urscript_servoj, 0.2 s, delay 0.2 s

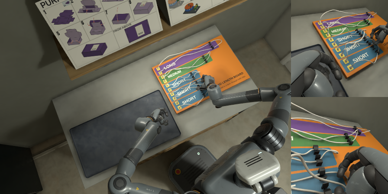R joints 18 73 -63 113 10 -66 131, 501 -346 41, 17 14 -98, 57 -82 -1, 8, tips 18 30 107, 25 63 109, 6 44 75, -13 40 67. L joints 83 60 -101 115 110 -26 42, 456 5 166, -59 -42 -69, -79 48 38, 10, tips 17 -28 108, 26 -65 109, 6 -44 75, -13 -40 66. Torso joints 759. Base. Camera 286 218 1508, 25 -14 -96, -63 -77 -5
servoj([0.3183, 1.2656, -1.0944, 1.9698, 0.1831, -1.1476, 2.2853]) # right
rq_move(235) # right
set_thumb([0.018, 0.030, 0.107]) # right
set_index([0.025, 0.063, 0.109]) # right
set_middle([0.006, 0.044, 0.075]) # right
set_ring([-0.013, 0.040, 0.067]) # right
servoj([1.4488, 1.0434, -1.7643, 1.9996, 1.9118, -0.4588, 0.7403]) # left
rq_move(229) # left
set_thumb([0.017, -0.028, 0.108]) # left
set_index([0.026, -0.065, 0.109]) # left
set_middle([0.006, -0.044, 0.075]) # left
set_ring([-0.013, -0.040, 0.066]) # left
set_torso([0.759])
set_base([0.000, 0.000, 0.0000])

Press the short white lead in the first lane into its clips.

servoj([0.3207, 1.2650, -1.0924, 1.9666, 0.1872, -1.1465, 2.2814]) # right
rq_move(241) # right
set_thumb([0.018, 0.033, 0.107]) # right
set_index([0.025, 0.060, 0.109]) # right
set_middle([0.006, 0.044, 0.074]) # right
set_ring([-0.013, 0.040, 0.066]) # right
set_index([0.025, -0.065, 0.109]) # left
